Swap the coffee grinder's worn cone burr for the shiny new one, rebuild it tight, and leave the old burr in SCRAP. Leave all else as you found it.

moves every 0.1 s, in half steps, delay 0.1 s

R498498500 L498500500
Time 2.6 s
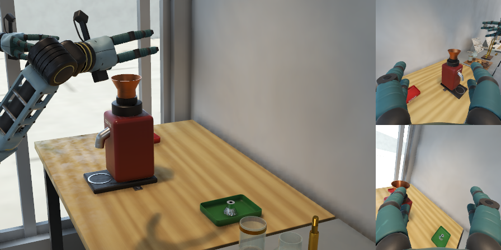C519 R470555531550507586581462455112t519434631i519566631m481566631r481434631e392607498 L394576642595507471471501404112t519566631i519434631m481434631r481566631e294610612

B499496499
B498485497
B495470495
L503496490 B493458493
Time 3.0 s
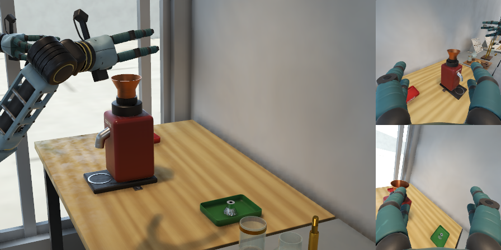C519 R471555529551507586581462455112t519434631i519566631m481566631r481434631e393607495 L396576639595507470470501405112t519566631i519434631m481434631r481566631e295610610

B491450491
B491447490
B492449491
B493456492
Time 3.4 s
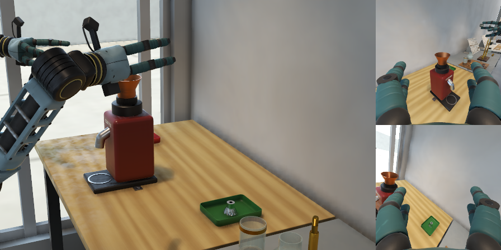C519 R481555503553507584580463453112t519434631i519566631m481566631r481434631e400607475 L409575616594507468468502405112t519566631i519434631m481434631r481566631e306610592

B494467494
B497481496
hold
hold
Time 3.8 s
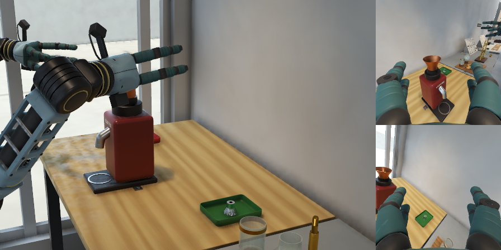C519 R486556489554507584579463451112t519434631i519566631m481566631r481434631e406607461 L415575603594507466466502406112t519566631i519434631m481434631r481566631e313610579

hold
hold
R501502492
hold
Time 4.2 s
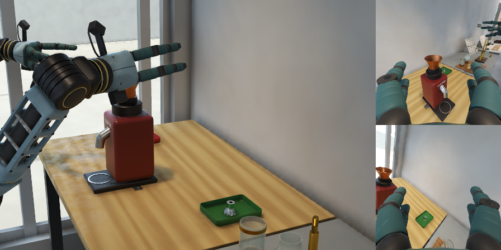C519 R486555491554507584579462452112t519434631i519566631m481566631r481434631e406607461 L415576605594507467466501406112t519566631i519434631m481434631r481566631e313610580

hold
hold
L515502508t500495500i500505500m500505500r500495500
L536506513500500502500
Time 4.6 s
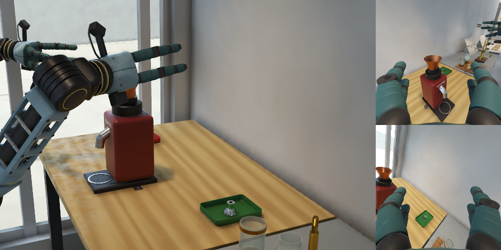C519 R486555491554507584579462452112t519434631i519566631m481566631r481434631e406607461 L415576605594507466466501406112t519566631i519434631m481434631r481566631e314610579

L564510521503502510500t500495500i500505500m500505500r500495500
L581512524509504521500t500499500i500501500m500501500r500499500
L590510517513508532500t500490502i500515503m500515503r500485503
L587506503518508542500t500499500i500501500m500501500r500499500
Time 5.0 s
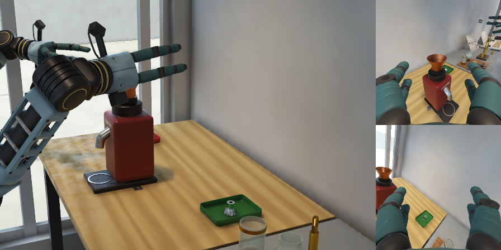C519 R486555491555507584579463452112t519434631i519566631m481566631r481434631e406607461 L426577608592514465464501407105t519561631i519439631m481439631r481561631e321610587

L583504485520508550500t500490502i500516503m500516503r500484503e608468601
L577500472522508551500t500503499i500496498m500496498r500505498e614458586
L566500468521508547500t500503499i500496498m500496498r500504498
L554500470518506540500
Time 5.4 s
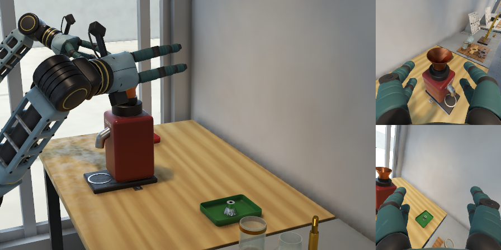C519 R486555491555507583579462452112t519434631i519566631m481566631r481434631e406607461 L440579606583542463458500409091t519555632i519447633m481447633r481553633e338606605

L541506476512504526500
L532510481506502515500
L518508487i500499500m500499500r500501500
hold
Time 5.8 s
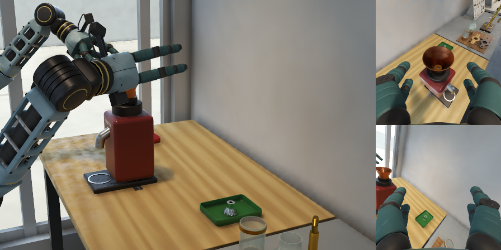C519 R486555491555507584579463452112t519434631i519566631m481566631r481434631e406607461 L448581602574557464456500410101t519559631i519442631m481442631r481558631e350600611

hold
hold
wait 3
L494498501
hold
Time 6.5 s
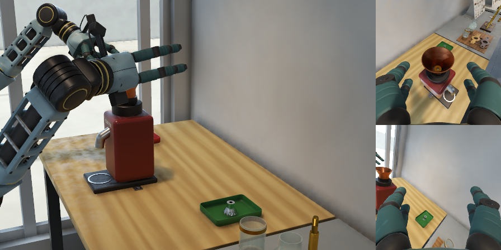C519 R486555491554507584579463452112t519434631i519566631m481566631r481434631e406607461 L448581601574557464456500410102t519559631i519441631m481441631r481559631e351600611

hold
hold
hold
L512508496
L525516490
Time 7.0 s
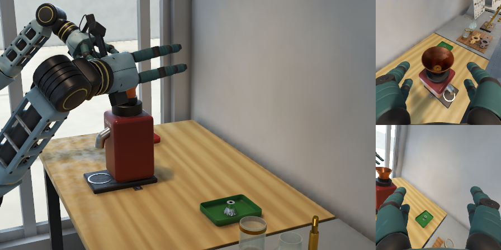C519 R486555491554507584579463452112t519434631i519566631m481566631r481434631e406607461 L448581601574557464456500410102t519559631i519441631m481441631r481559631e351600611

L542528482
L551536476
L551536474
L545534477
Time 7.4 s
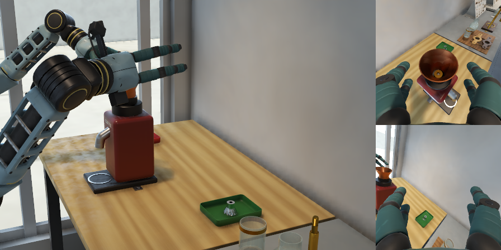C519 R486555491555507584579463452112t519434631i519566631m481566631r481434631e406607461 L455586598574557464456499410102t519559631i519441631m481441631r481559631e354600609

L535528478
L526522484
L515512490
L506506497
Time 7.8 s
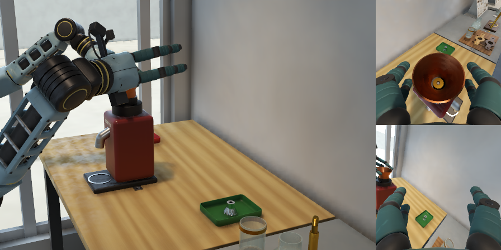C519 R486555491555507584579463452112t519434631i519566631m481566631r481434631e406607461 L462591595574557464456500410102t519559631i519441631m481441631r481559631e357600606

hold
hold
hold
Re507502509
Re518506526
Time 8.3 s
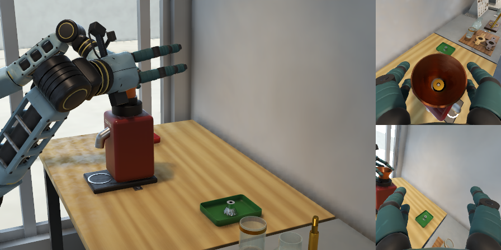C519 R486555491554507584579463452112t519434631i519566631m481566631r481434631e406607461 L462591595574557464456500410102t519559631i519441631m481441631r481559631e357600606

Re526508541
R498492502501500506500t500512500i500488500m500488500r500512500 Lt500489500i500512500m500512500r500488500
R503484506505502517500 Lt500488500
R506472511510504537500t500511500i500489500m500489500r500511500 Lt500489500i500512500m500512500r500488500
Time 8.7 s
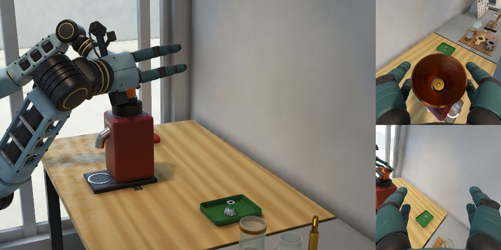C519 R486555491554508584580464451105t519440632i519561632m481561632r481439632e409608466 L462591595574557464456500410093t519554631i519445631m481445631r481555631e357600606

R507462519515508558500t500501500i500497500m500497500r500503500 Lt500489500i500512500m500512500r500489500
R508456527520514578500t500507501i500488501m500488501r500512501 L498498500500498500500t500489500i500512500m500512500r500488500
R509452535522520594500t500502500i500497500m500497500r500503500 Lt500501500i500499500m500512500r500488500
R509452543525526601500t500509500i500487501m500487501r500513501 Li500499500m500512500r500488500
